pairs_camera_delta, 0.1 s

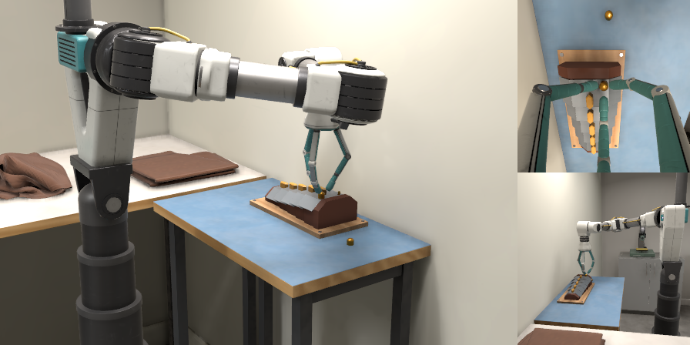R 149 34 1760, 1 96 28, -100 2 -6, 21, tips 0 -17 199, 15 8 199, -15 9 199. Camera 1486, -1 -96 -28

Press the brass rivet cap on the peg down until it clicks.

position x=+0 y=-1 z=-1 grip=+3 thumb thumb_x=+0 thumb_y=-1 thumb_z=+1 index index_x=+1 index_y=+1 index_z=+0 middle middle_x=-1 middle_y=+1 middle_z=+1
